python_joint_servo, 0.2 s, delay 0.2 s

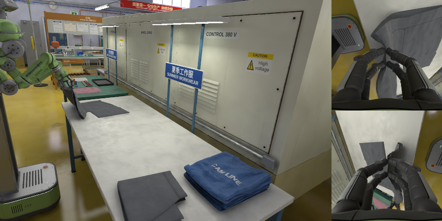R joints -8 -57 75 115 132 127 -40, 401 -169 269, 51 1 -86, -86 -2 -51, 0, tips 18 -3 147, 18 11 147, -18 10 147, -18 -5 147. L joints 13 -32 50 103 143 142 -68, 409 197 146, 23 -26 -94, 96 -9 26, 0, tips 18 4 148, 18 -11 147, -18 -9 147, -18 6 148. Torso joints 763. Base. Camera 209 -1881 667, 49 81 -33, 86 -51 5
right.servo_j([-0.136, -1.003, 1.301, 2.005, 2.296, 2.211, -0.700])
right.gripper.move(0.000)
right.move_thumb(0.018, -0.003, 0.147)
right.move_index(0.018, 0.011, 0.147)
right.move_middle(-0.018, 0.010, 0.147)
right.move_ring(-0.018, -0.005, 0.147)
left.servo_j([0.236, -0.553, 0.868, 1.792, 2.501, 2.484, -1.184])
left.gripper.move(0.000)
left.move_thumb(0.018, 0.004, 0.148)
left.move_index(0.018, -0.011, 0.147)
left.move_middle(-0.018, -0.009, 0.147)
left.move_ring(-0.018, 0.006, 0.148)
torso.move(0.763)
base.move(0.000, 0.000, 0.000)

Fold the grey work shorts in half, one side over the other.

right.servo_j([-0.135, -1.000, 1.292, 2.013, 2.302, 2.201, -0.693])
right.move_thumb(0.018, 0.024, 0.129)
right.move_index(0.018, -0.028, 0.122)
right.move_middle(-0.018, -0.028, 0.121)
right.move_ring(-0.018, 0.035, 0.119)
left.servo_j([0.236, -0.553, 0.867, 1.794, 2.502, 2.482, -1.184])
left.move_thumb(0.018, -0.025, 0.129)
left.move_index(0.018, 0.030, 0.121)
left.move_middle(-0.018, 0.030, 0.120)
left.move_ring(-0.018, -0.035, 0.118)
